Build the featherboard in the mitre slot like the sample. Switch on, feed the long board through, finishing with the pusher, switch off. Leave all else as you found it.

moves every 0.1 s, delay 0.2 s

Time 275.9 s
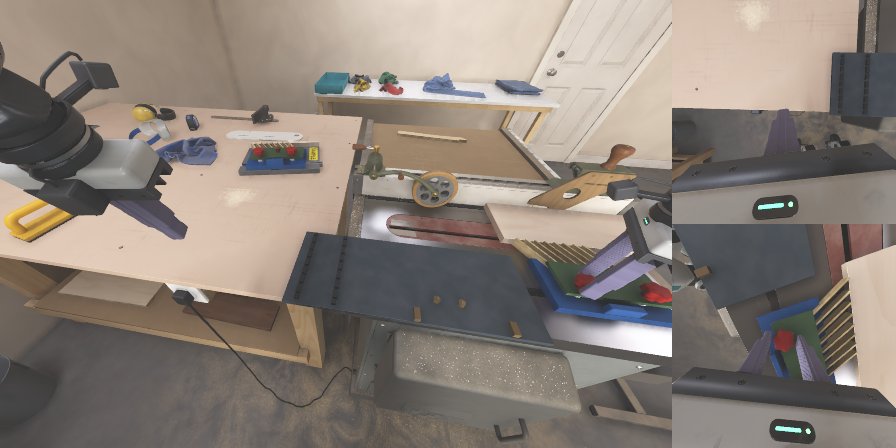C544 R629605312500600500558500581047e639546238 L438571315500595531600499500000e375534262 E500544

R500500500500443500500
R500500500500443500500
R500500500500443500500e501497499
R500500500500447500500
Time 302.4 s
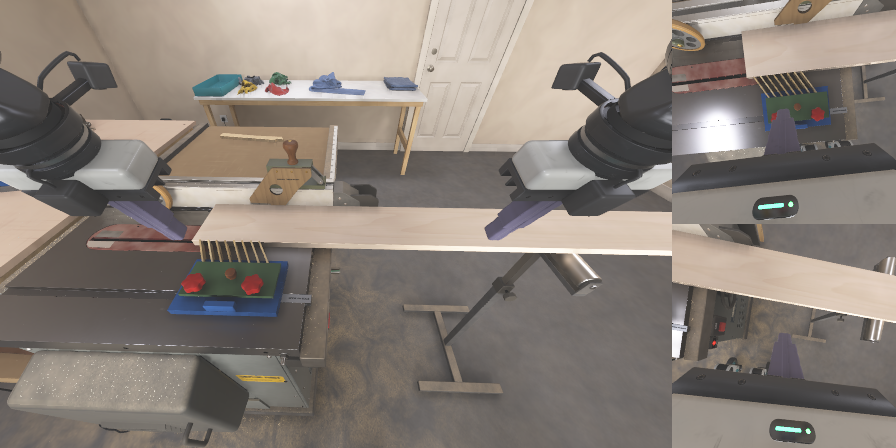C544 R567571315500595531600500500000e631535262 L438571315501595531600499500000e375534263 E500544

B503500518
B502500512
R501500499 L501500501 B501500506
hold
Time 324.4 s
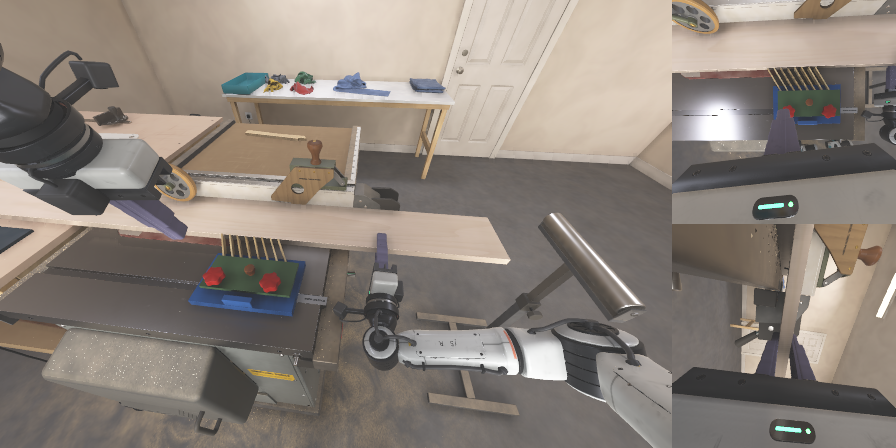C544 R532614352514500599500400500019e594592275 L438571315500595531600499500000e374534262 E500544

hold
hold
hold
hold
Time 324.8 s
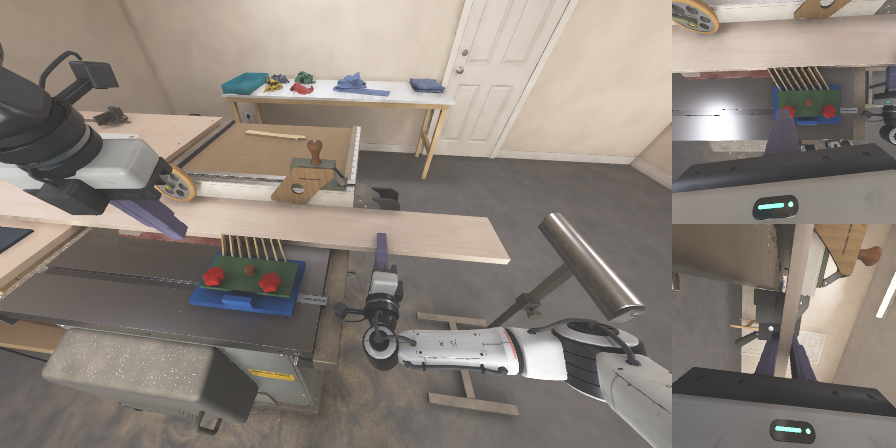C544 R531614352513500599500400500031e594592274 L438571315500595531600499500000e374534262 E500544

hold
hold
hold
R502500500
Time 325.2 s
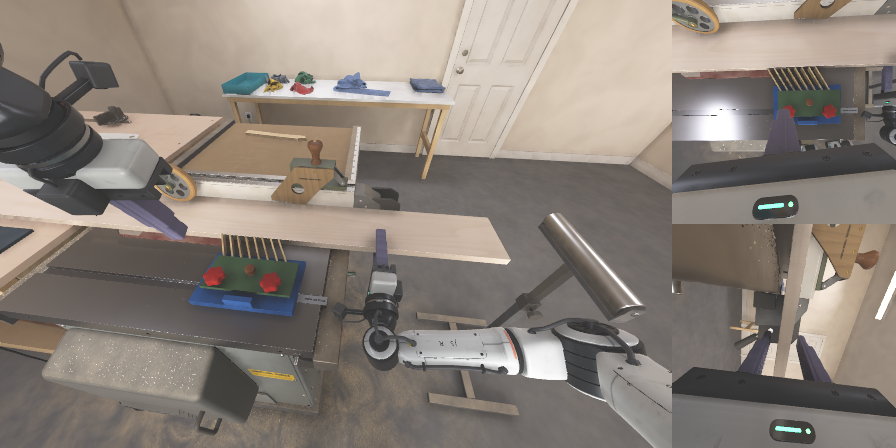C544 R531614352512500599500400500048e594592275 L438571315500595531600499500000e375534262 E500544

R514500499
R530500497
R547500495e539483485
R559500494e547476479
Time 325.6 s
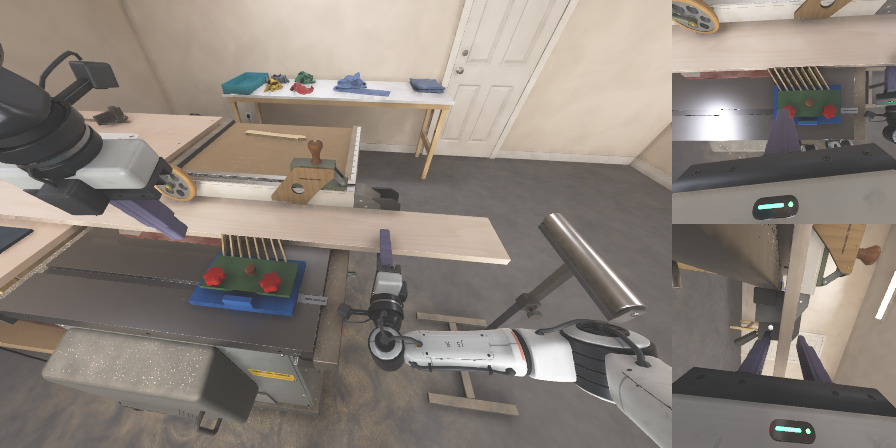C544 R535614352512500599500400500048e596591274 L438571315500595531600499500000e375534262 E500544

R564500493e548473474
R565501493e544471471
R566500493e539469470
R566500493e534468469
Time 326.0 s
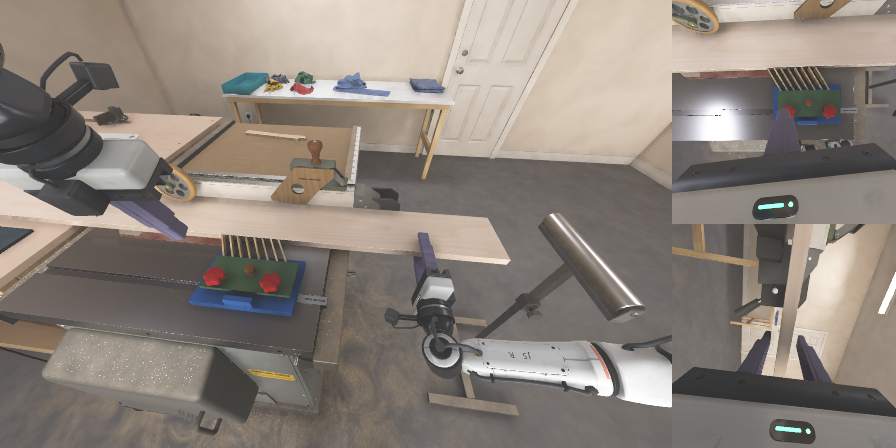C544 R561614349512500599500400500048e615582265 L438571315500595531600499500000e375534262 E500544

R564500494e528469470
R563500496
R561500498
R558501500
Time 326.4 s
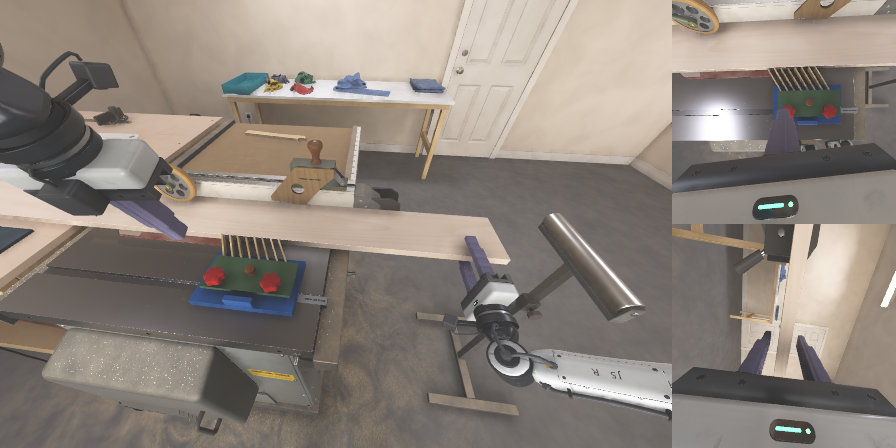C544 R589614346512500599500400500048e631568252 L438571315500595531600499500000e375534262 E500544

R548500501
R535500501
R518500501
R506500500
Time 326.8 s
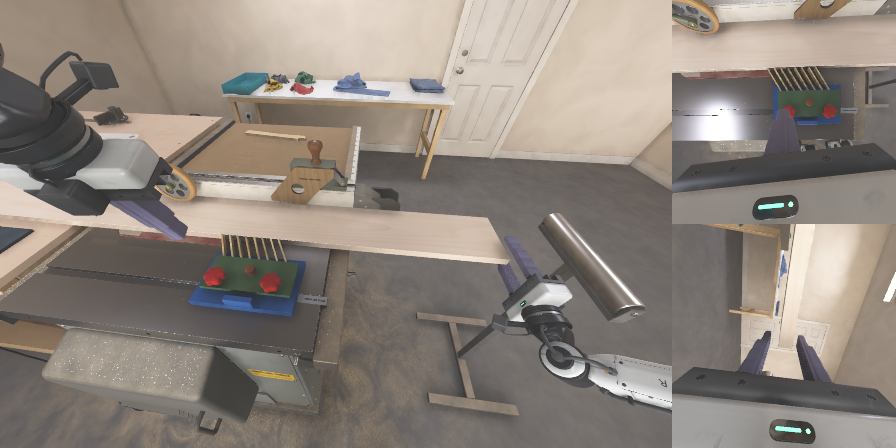C544 R613614346512500599500400500048e637559242 L438571315500595531600499500000e374534262 E500544

hold
hold
hold
R500500500500500500460
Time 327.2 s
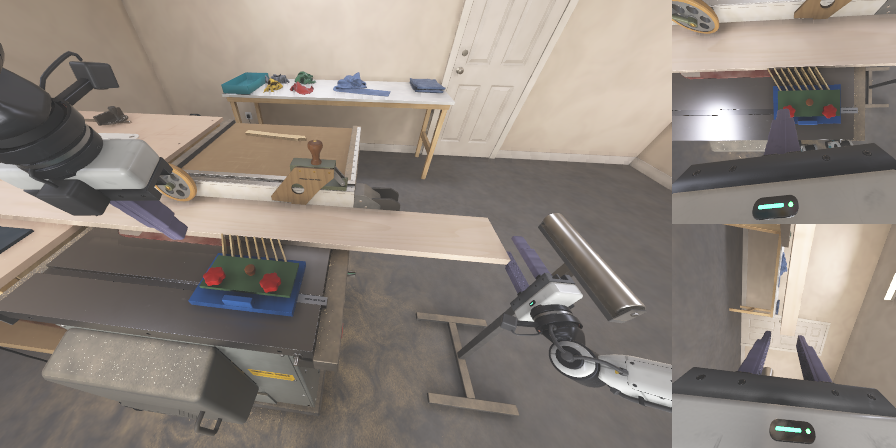C544 R616614346512500599500400500048e637557240 L438571315500595531600499500000e375534262 E500544

R500500500500500500460
R500500500500500500460
hold
R500500500500500500464
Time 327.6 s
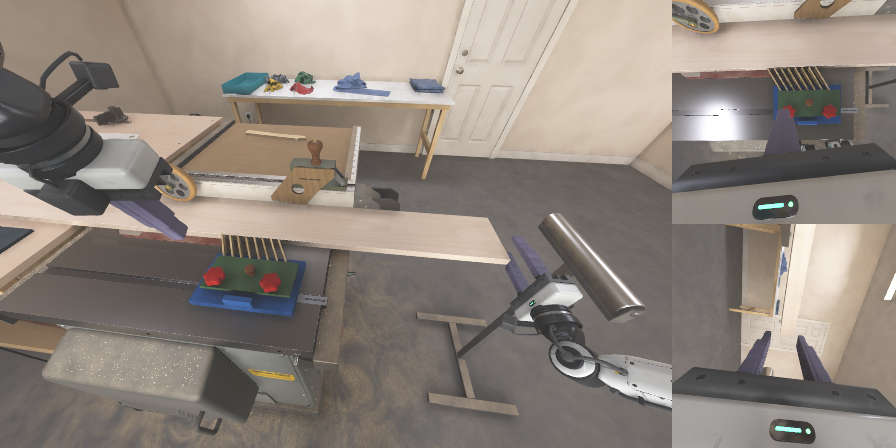C544 R616614346512500599500400500048e637557240 L438571315500595531600499500000e375534262 E500544

hold
hold
hold
hold
